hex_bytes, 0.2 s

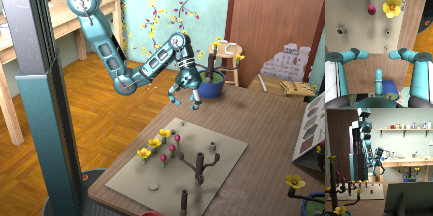R 98 690 1071, 0 100 0, -47 0 88, 53, tips 0 -35 140, 30 17 140, -30 17 140. Base. Camera 824, 0 55 83, 100 0 0

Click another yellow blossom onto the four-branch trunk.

A3D70B8597F87EA9C7A49800800800800800800800800800800800800
